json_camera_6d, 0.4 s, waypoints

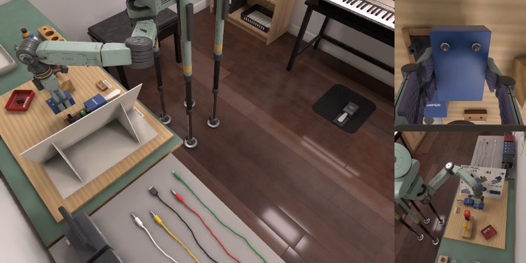R -561 -126 1117, 0 57 82, -68 -60 42, 57. Base. Camera 941, -1 -57 -82
{"arm": {"position": [-0.561, -0.126, 1.117], "rotation": [-0.732, 0.559, -0.391, -0.682, -0.598, 0.421], "gripper": 0.057}, "base": [0.000, 0.000, 0.000]}

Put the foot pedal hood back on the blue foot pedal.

{"arm": {"position": [-0.505, -0.093, 1.114], "rotation": [-0.732, 0.562, -0.386, -0.682, -0.598, 0.422], "gripper": 0.048}, "base": [0.000, 0.000, 0.000]}
